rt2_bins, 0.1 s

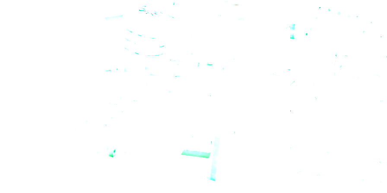R 431 -89 179, 0 0 -100, 0 -100 0, 128. L 354 303 129, 0 0 -100, 77 -64 0, 20. Base. Camera -231 837 403, 73 -58 -36, -62 -79 1

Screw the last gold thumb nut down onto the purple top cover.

0 128 128 128 128 128 128 0 128 128 128 128 128 83 231 128 128 128
